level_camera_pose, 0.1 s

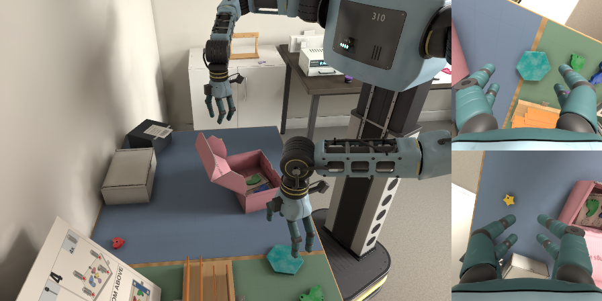R -31 539 946, 0 100 0, 53 0 -85, 32, tips 19 -24 131, 19 24 131, -19 24 131, -19 -24 131. L 136 603 498, 1 100 1, 39 1 -92, 98, tips 18 57 132, 19 -57 131, -19 -57 131, -19 57 131. Base. Camera 690, -1 59 81, 100 2 0
R492635486500600500553500415032t500500500i500500500m500500500r500500500 L534651374501600501539501408098t500500500i500500500m500500500r500500500 B500500500

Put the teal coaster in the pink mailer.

R492635487500600500553500415032t500501500 L533654370500600499535500406098r500501499
